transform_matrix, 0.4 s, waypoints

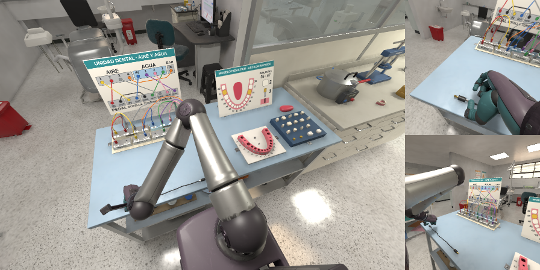R 345 372 862, 1 45 -89, 100 -1 1, 13, tips 17 27 106, 17 66 108, 7 44 74, -10 40 66, -21 39 59. Base. Camera 15 129 1605, 60 -21 -77, -33 -94 0
matrix: 0.001 1.000 0.010 0.345 0.891 -0.006 0.453 0.372 0.453 0.008 -0.891 0.862; gripper: 0.013; thumb: 0.017 0.027 0.106; index: 0.017 0.066 0.108; middle: 0.007 0.044 0.074; ring: -0.010 0.040 0.066; little: -0.021 0.039 0.059
base: 0.000 0.000 0.000

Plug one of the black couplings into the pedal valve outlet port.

matrix: 0.005 1.000 0.002 0.345 0.891 -0.006 0.455 0.387 0.455 -0.001 -0.891 0.841; gripper: 0.009; thumb: 0.017 0.028 0.106; index: 0.017 0.064 0.108; middle: 0.006 0.044 0.074; ring: -0.010 0.040 0.067; little: -0.021 0.039 0.060
